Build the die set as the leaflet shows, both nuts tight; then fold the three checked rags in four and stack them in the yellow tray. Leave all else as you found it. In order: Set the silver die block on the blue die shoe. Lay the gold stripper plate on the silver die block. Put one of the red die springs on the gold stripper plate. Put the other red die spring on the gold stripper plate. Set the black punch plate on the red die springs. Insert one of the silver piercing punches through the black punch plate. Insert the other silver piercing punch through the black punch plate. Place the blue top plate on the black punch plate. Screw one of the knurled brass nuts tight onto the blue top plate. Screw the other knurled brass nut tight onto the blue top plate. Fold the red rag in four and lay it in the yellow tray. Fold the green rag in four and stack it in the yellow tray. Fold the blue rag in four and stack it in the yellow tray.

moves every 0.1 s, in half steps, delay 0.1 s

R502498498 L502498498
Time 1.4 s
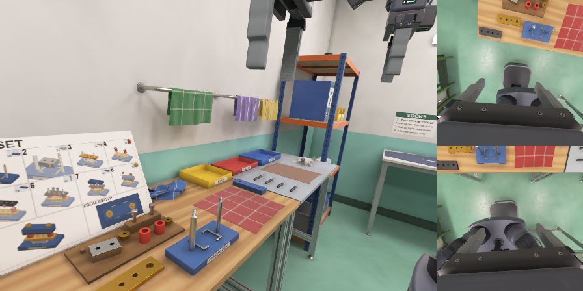C511 R583484362500600500554500584110e654457373 L517492323500600500554500584110e562456263

B504500500
B514500500
B527500500
B540500500
B551500500
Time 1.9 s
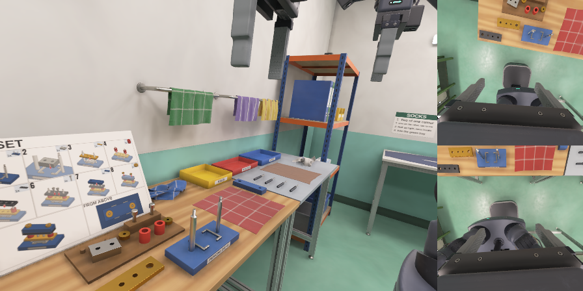C511 R575484367500600500554500584110e644457379 L509492328500600500554500584110e553456268

B556500501
B561500501
B561500500
B559500500
B554500501
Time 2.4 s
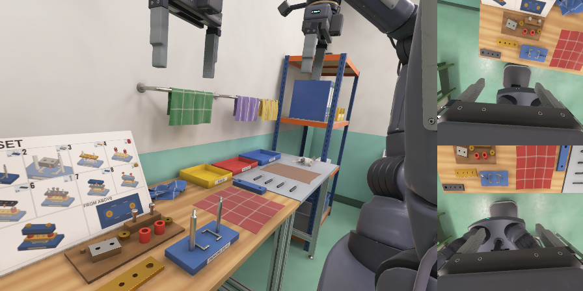C511 R547484385500600500553500585110e617457396 L481492346500600500553500585110e526456285

B544500501
B532500500
B519500500
hold
hold
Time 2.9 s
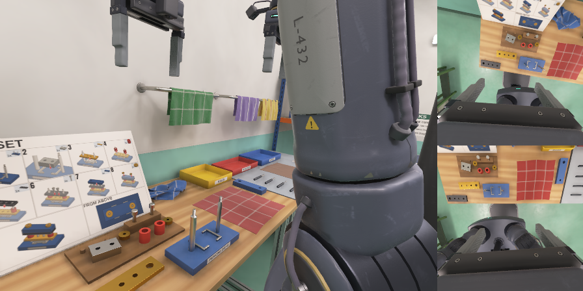C511 R534484393500600500553500585110e605457404 L468492353500600500553500585110e514456293

hold
hold
hold
hold
hold
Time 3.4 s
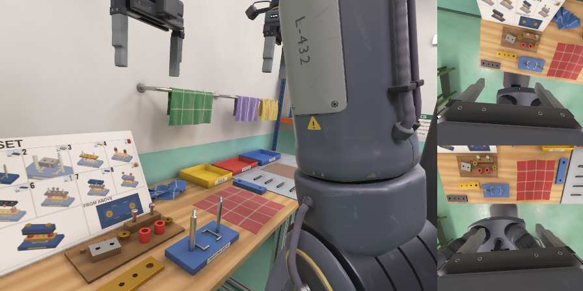C511 R534484393500600500553500585110e605457404 L468492353500600500553500585110e514456293

L498508500500506500500
L494518504500514500496
L488528505500522500500
L486534507500528500492
L484540507500532500500
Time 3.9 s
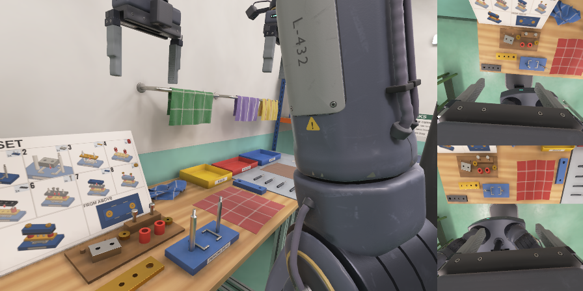C511 R534484393500600500553500585110e605457404 L466498355500600500566500575108e512456294

L484540507500532500491
L482542509502534500500
L480544509502534500497
L482544509500534502500
L482544509500534502497
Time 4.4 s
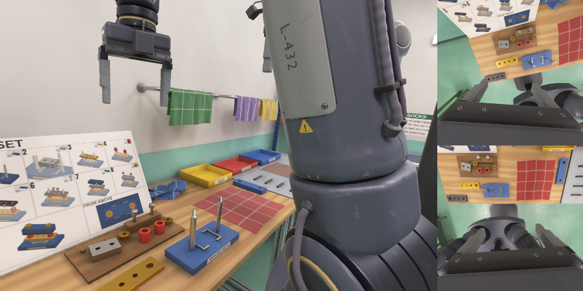C511 R534484392500600500553500585110e605457404 L460511358500600500588500548093e509458296

L482544509500534500500
L482544509500534500497
L482542509502534500500
L481544511502536500496
L482544509500534502500
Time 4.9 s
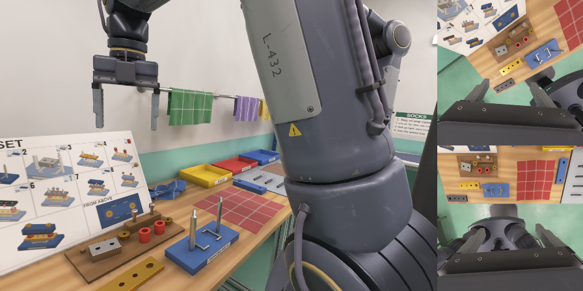C511 R534484392500600500553500585110e605457404 L455523360501600500598499520086e504460300

L480544509500534502497
L480544509500534500500
L482544509500534500497
L482544509500534500500
L482544509502534500496
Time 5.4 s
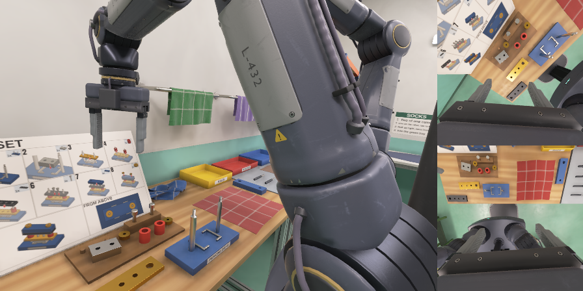C511 R534484392500600500553500585110e605457404 L448536363500600499599500485076e498463304

L482544509502534500500
L480544509500534502497
L480544509500534502500
L481548511500536500497
L482550509500534500500
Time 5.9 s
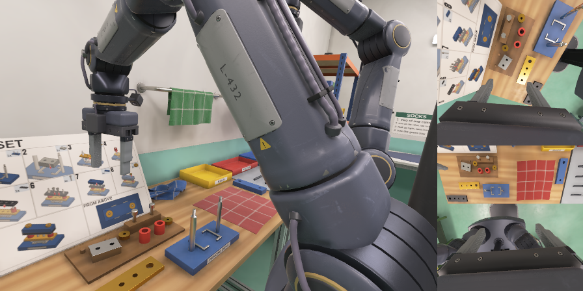C511 R534484392500600500553500585110e605457404 L443548366500600499590500456070e491468308

L482552509502534500496
L482560507502534500500
L484566507500534502496
L488578507500530502500
L490588505500526500497
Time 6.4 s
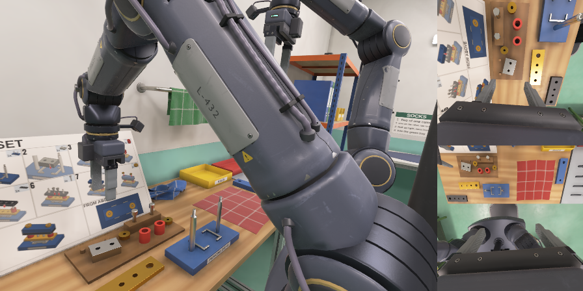C511 R534484392500600500553500585110e605457404 L438566369500600500572500430062e483476312

L494584502500518500500
L498570500502510500500
L502552500502506502500
L502532498500504502500
L502516498
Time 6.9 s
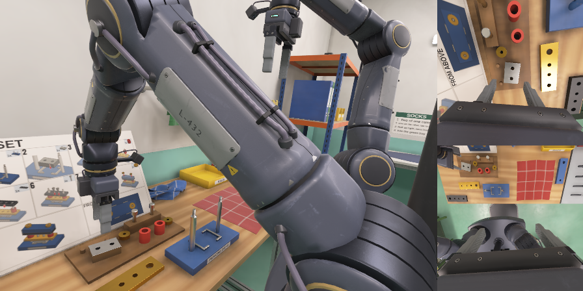C511 R534484392500600500553500585110e605457404 L437583369500600500564500423059e477483316

hold
hold
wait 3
L502496498
hold
hold
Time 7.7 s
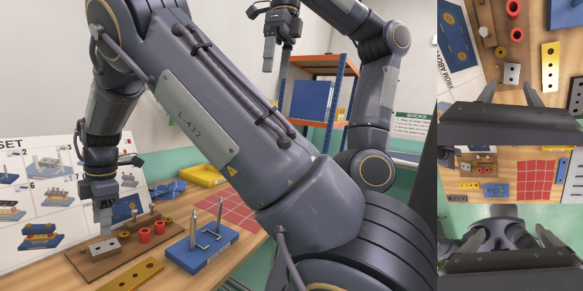C511 R534484392500600500553500585110e605457404 L437584369500600500564500423059e477483316

hold
L504506500
L506516500502500500497
L506526500
L508532500
L508538498500498498500
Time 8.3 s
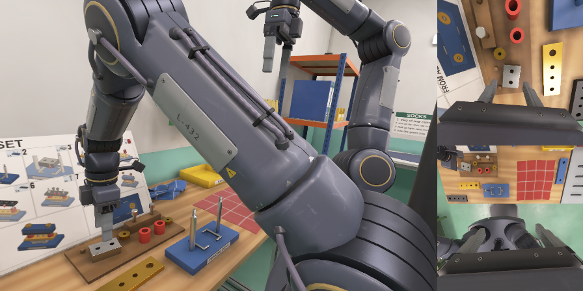C511 R534484392500600500553500585110e605457404 L438589369500600500564500423056e476485317

L506538498
L504536500
L502528500
L502520498
L500512498
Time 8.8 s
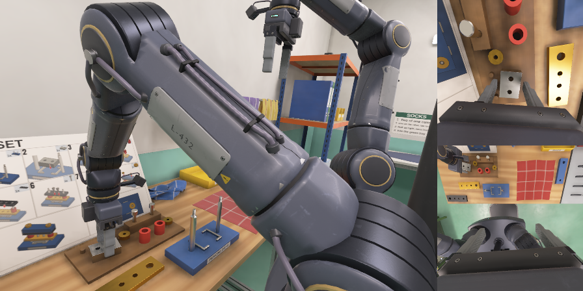C511 R534484392500600500553500585110e605457404 L439598369501600500565500424056e473489319

L502506498
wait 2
L500498500
L500498500500500502460
L502498500500500500460
L502498500500500500460
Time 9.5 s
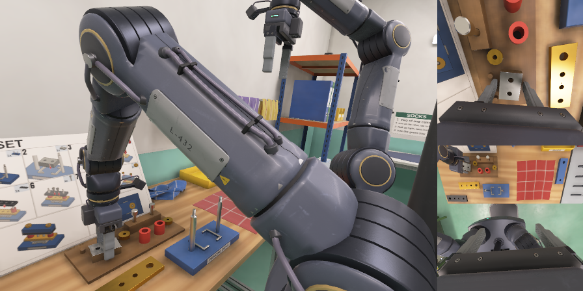C511 R534484392500600500553500585110e605457404 L439599369500600500565500424056e473489320

hold
L502500498500500500460
L502500498500500500490
L502500498500500500490
L502500498500500500490
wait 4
L502482498
L502460498
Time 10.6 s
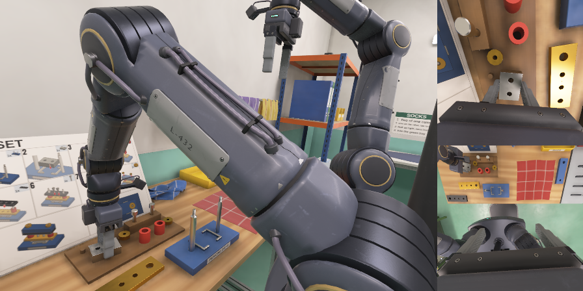C511 R534484393500600500553500585110e605457404 L439599369501600500565500424044e473489319

L500434502
L502416500
L504408500
L508404502
L524408507
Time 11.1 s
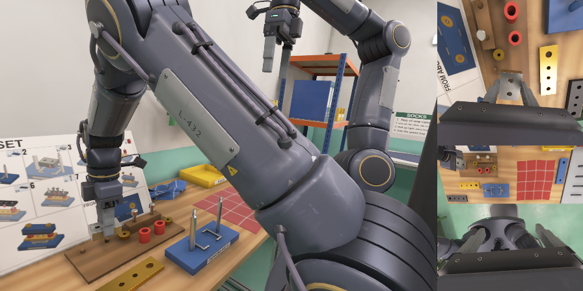C511 R534484392500600500553500585110e605457404 L440579369500600500565500424044e480479314

L544418510500496500500e542458492
L563434515500494502500e546460496
L577452518500492502500
L589468520500490500500
L593478523500490498500
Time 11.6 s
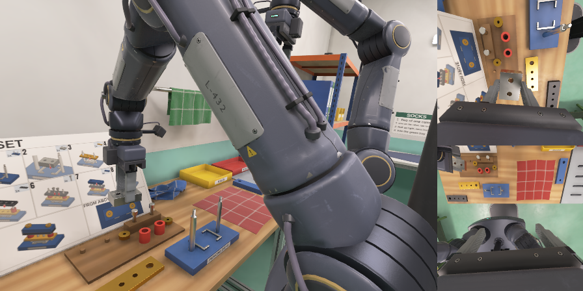C511 R534484392500600500553500585110e605457404 L455562373499600500569501427044e491469311

L593482523500492498500
L591484523500492500500
L593484523500490500500
L595484523498490500500
L593486521500492500500
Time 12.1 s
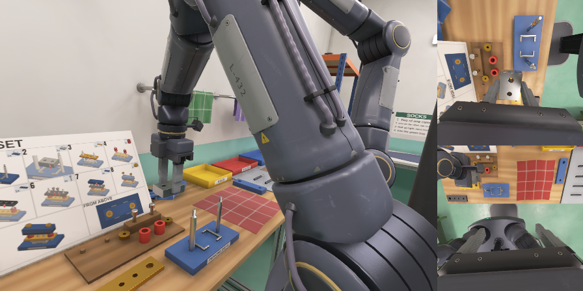C511 R534484393500600500553500585110e605457404 L480558380500600500575500434044e501463313

L589496520500492500500
L575522516500492500500
L559554513500494498500
L530576505
R500500498 L510586500
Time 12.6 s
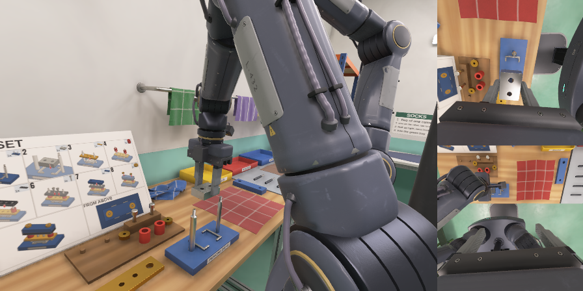C511 R534484393500600500553500585110e605457404 L500566385500600500579500439044e505464321

L500578498
L500566498
L500546498
L500530498
L500512498
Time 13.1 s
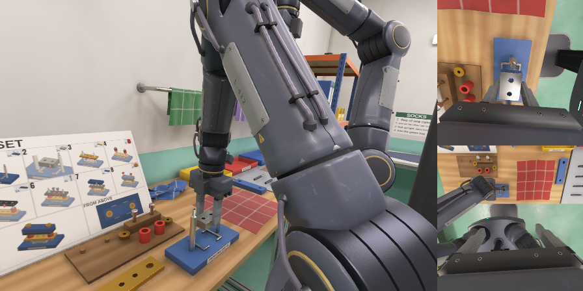C511 R534484393500600500553500585110e605457404 L500584385500600500579500439044e502470330

hold
L500498496
hold
hold
L502500500
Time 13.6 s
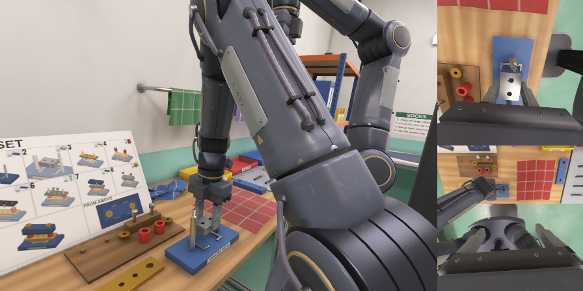C511 R534484393500600500553500585110e605457404 L500585385500600500579500439044e501470331

L502506500500498500500
L502512498
L500516498
L500520498500500502500
L502518498
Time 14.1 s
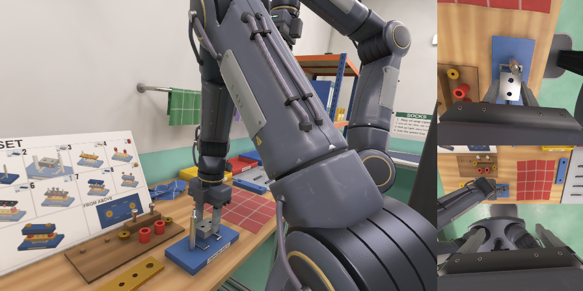C511 R534484393500600500553500585110e605457404 L500589385500600500580500440044e501472334

L502512498500498500500
L500506498
hold
hold
hold
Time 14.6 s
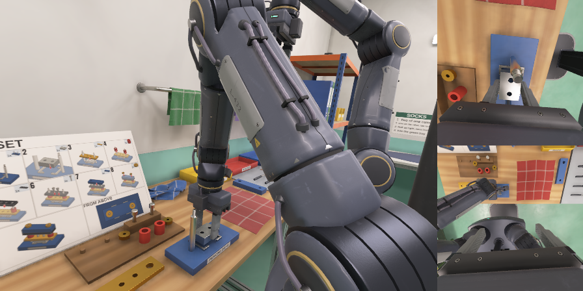C511 R534484393500600500553500585110e605457404 L500592385500600500580500440044e501473335

hold
L502500498
L502502498
L502502498
L500502500
L500502500
L500502498
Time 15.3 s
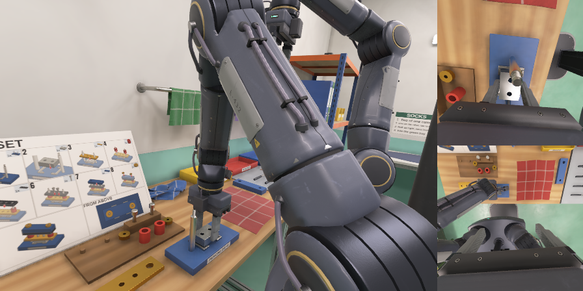C511 R534484393500600500553500585110e605457404 L500594385500600500580500440044e501474336

L502502498
L502504498
L502502498500502500500
L500502498
L500504498
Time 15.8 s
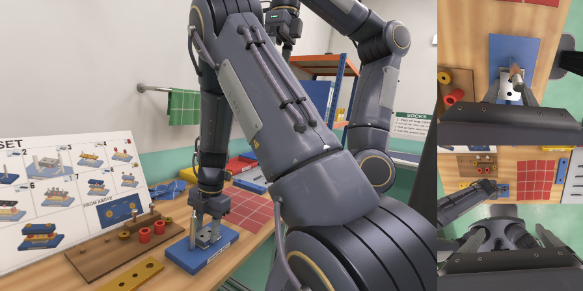C511 R534484393500600500553500585110e605457404 L500595385500600500580500440044e500475337

L500506498
L500496498
hold
hold
hold
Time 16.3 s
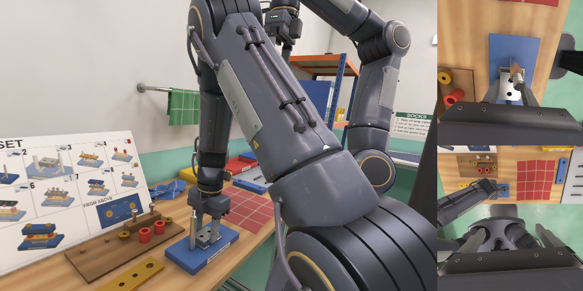C511 R534484393500600500553500585110e605457404 L500595385500600500580500440044e500475337

hold
hold
L502500498502500500518
hold
hold
hold
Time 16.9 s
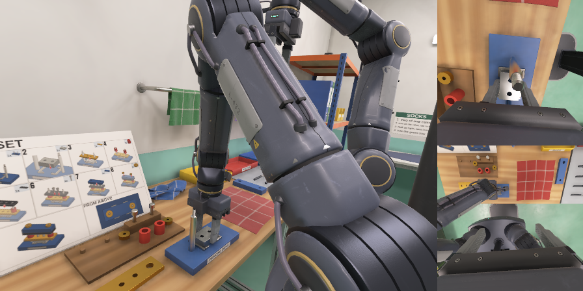C511 R534484393500600500553500585110e605457404 L500595385500600501580500440049e500475337

hold
L500498498
hold
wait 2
L500482498
L500462498
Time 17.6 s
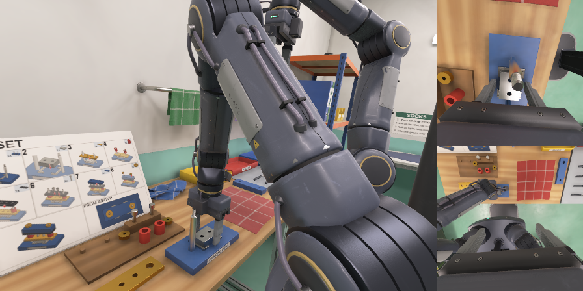C511 R534484393500600500553500585110e605457404 L500594385500600500580500440062e500474336

L502442498
L502426498
L502416500
L500412498
L496410494
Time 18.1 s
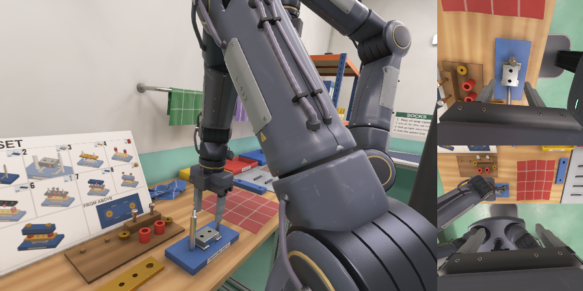C511 R534484393500600500553500585110e605457404 L500574385500600501580501440062e503466324

L489416487
L468440468
L446468449498498500500
L437492439
L435502439
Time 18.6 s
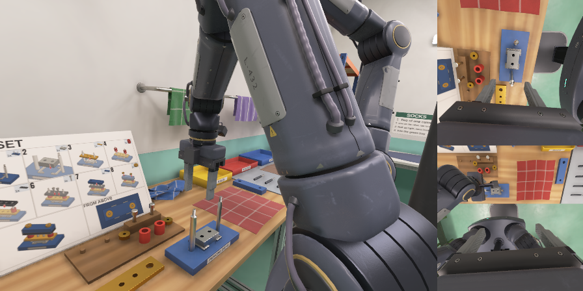C511 R534484393500600500553500585110e605457404 L488561374500600500580500440062e503462310

L435506439
L433506439500498502500
L433508437
L437512439500498500500
L437526441
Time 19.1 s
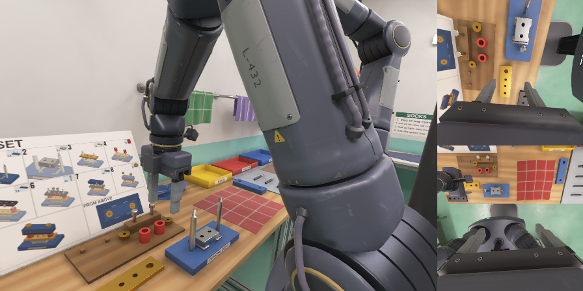C511 R534484393500600500553500585110e605457404 L469564357500600500581500441062e499462300

L444540449
L460560462
L471576471
L485584485
L496584494500498502500
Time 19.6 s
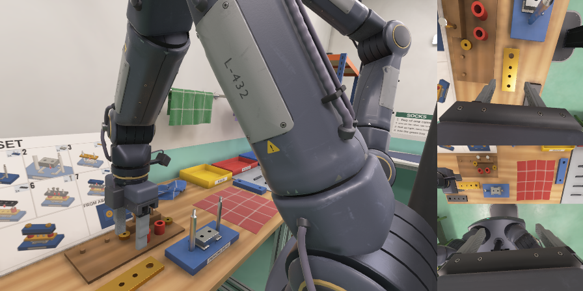C511 R534484392500600500553500585110e605457404 L461581350500600500581500441062e490468302

L500576498
L502566498
L502546498
L502528500
L502514500
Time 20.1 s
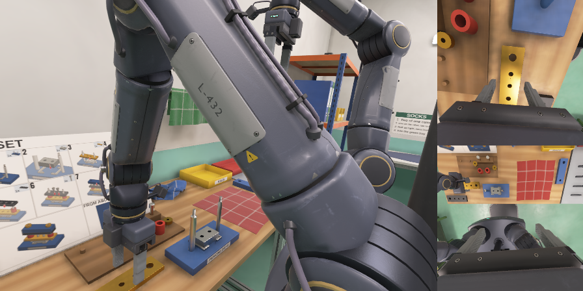C511 R534484392500600500553500585110e605457404 L461597349500600500582500442062e483474310

hold
hold
hold
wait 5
L500502498
L500506500500500500497
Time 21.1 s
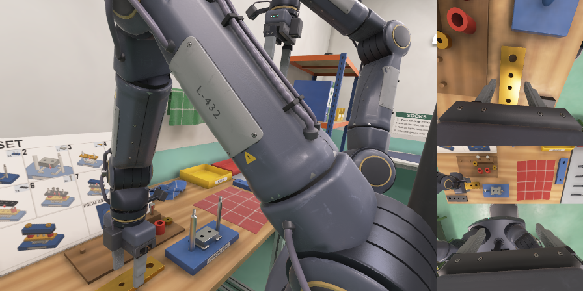C511 R534484392500600500553500585110e605457404 L461598349499600500582500442062e483475310

L502510500
L502512500
L502514498
L502512498500502498500e495508514
L502510500e497506512
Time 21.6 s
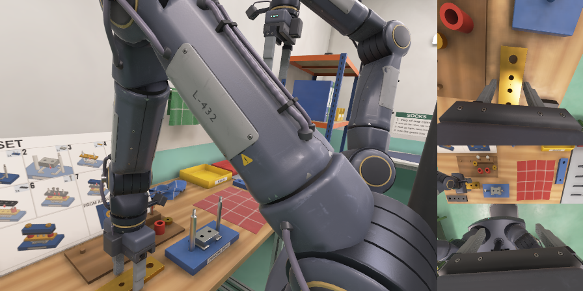C511 R534484392500600500553500585110e605457404 L461601349500600500581500442059e482477313

L502504500500500500500e498504506
Le498502502
hold
hold
L500500500500500500460
L500500500500500500460
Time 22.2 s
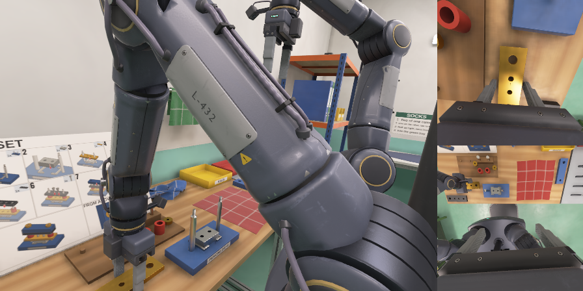C511 R534484393500600500553500585110e605457404 L461602350500600500581499442059e481477314

L502498500500500500460
L502498498
hold
L500500500500500500490
L500500500500500500490
L500500500500500500490
